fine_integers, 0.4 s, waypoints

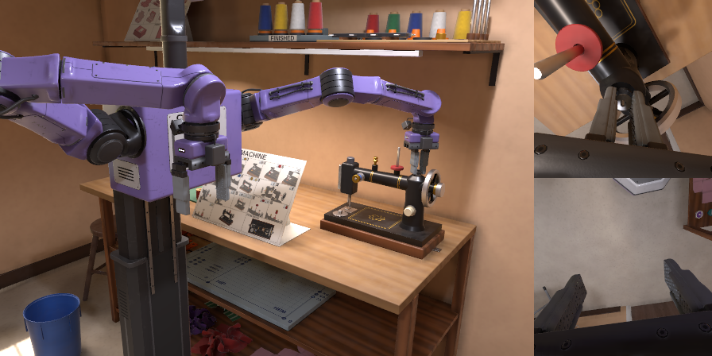R 368 -211 1154, 0 0 -100, 0 100 0, 94. L 480 619 1057, 0 0 -100, 71 71 0, 18. Base. Camera 976 -767 1445, -60 74 -29, 78 63 1
36782,-21069,115367,-29,31404,-9,9400,48049,61900,105661,-12028,-29002,22,1847,0,0,0

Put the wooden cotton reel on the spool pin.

36788,-21053,115367,-29,31404,-10,9400,47993,61944,105910,-12026,-29002,29,3347,3,0,0
